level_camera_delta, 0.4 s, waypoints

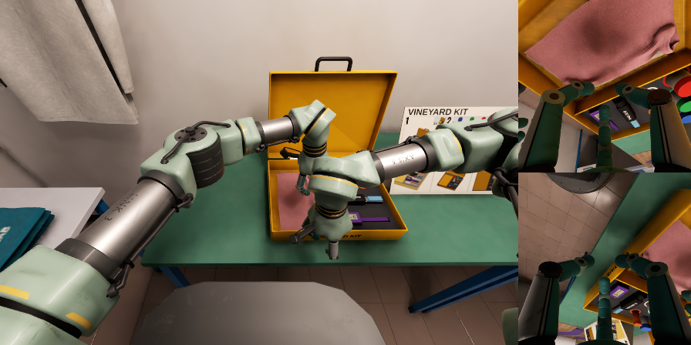R 170 508 250, 18 98 1, -1 -1 100, 34, tips 0 -25 146, 22 13 146, -22 12 147. L 168 509 423, 17 99 -2, -1 2 100, 35, tips 0 26 146, 22 -13 147, -22 -13 147. Base. Head 0 46. Camera 618, 0 72 69, 100 0 0

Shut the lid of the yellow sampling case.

R513426569504545520501t500500500i500500500m499501500 L399480473500500506499t500500500i501500500m499500500 B500500500 E500500
